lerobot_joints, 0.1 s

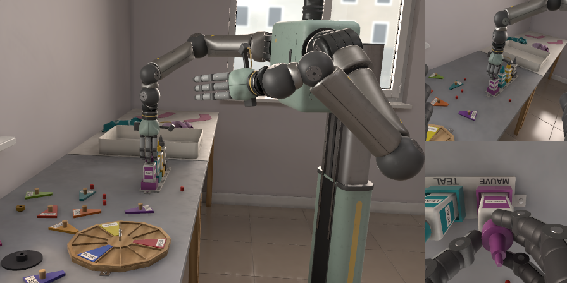R joints 91 45 -113 91 -68 0 56, 542 -295 134, 0 0 -100, 17 99 0, 25, tips 0 -21 145, 23 5 145, 0 22 151, -23 5 145. L joints -16 47 47 136 -69 38 158, 378 225 463, 33 -93 -16, -94 -34 4, 126, tips 0 76 145, 23 -74 147, 0 -74 147, -23 -74 147. Torso joints 844. Base. Camera 630 1355 585, -19 -95 -23, -98 19 4
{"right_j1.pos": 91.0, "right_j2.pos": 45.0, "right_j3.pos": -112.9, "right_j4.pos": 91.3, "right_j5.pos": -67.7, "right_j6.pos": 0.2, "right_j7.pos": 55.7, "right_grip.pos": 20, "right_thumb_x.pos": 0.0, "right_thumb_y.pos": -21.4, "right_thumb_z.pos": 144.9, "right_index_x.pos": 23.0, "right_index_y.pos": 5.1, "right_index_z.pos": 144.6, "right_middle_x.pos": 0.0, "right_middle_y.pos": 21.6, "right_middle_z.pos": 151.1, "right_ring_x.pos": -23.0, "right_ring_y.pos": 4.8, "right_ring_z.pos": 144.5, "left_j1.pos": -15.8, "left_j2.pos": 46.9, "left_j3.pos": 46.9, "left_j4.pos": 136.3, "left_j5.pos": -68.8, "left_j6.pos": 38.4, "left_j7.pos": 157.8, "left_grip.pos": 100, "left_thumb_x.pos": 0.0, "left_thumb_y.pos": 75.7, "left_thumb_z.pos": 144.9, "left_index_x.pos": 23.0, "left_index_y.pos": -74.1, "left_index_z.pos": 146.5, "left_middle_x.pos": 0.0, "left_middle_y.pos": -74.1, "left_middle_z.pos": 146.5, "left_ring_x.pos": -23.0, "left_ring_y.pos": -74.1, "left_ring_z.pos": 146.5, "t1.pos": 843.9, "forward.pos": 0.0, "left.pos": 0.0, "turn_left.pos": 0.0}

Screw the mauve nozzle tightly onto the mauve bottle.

{"right_j1.pos": 90.0, "right_j2.pos": 45.3, "right_j3.pos": -110.7, "right_j4.pos": 91.0, "right_j5.pos": -69.5, "right_j6.pos": -0.7, "right_j7.pos": 76.9, "right_grip.pos": 9, "right_thumb_x.pos": 0.0, "right_thumb_y.pos": -7.2, "right_thumb_z.pos": 139.6, "right_index_x.pos": 23.0, "right_index_y.pos": 4.5, "right_index_z.pos": 144.4, "right_middle_x.pos": 0.0, "right_middle_y.pos": 2.7, "right_middle_z.pos": 145.9, "right_ring_x.pos": -23.0, "right_ring_y.pos": 4.6, "right_ring_z.pos": 144.5, "left_j1.pos": -15.2, "left_j2.pos": 47.3, "left_j3.pos": 47.1, "left_j4.pos": 136.4, "left_j5.pos": -68.7, "left_j6.pos": 38.6, "left_j7.pos": 158.8, "left_grip.pos": 100, "left_thumb_x.pos": 0.0, "left_thumb_y.pos": 75.8, "left_thumb_z.pos": 144.9, "left_index_x.pos": 23.0, "left_index_y.pos": -74.1, "left_index_z.pos": 146.5, "left_middle_x.pos": 0.0, "left_middle_y.pos": -74.1, "left_middle_z.pos": 146.5, "left_ring_x.pos": -23.0, "left_ring_y.pos": -74.1, "left_ring_z.pos": 146.5, "t1.pos": 839.4, "forward.pos": 0.0, "left.pos": 0.0, "turn_left.pos": 0.0}
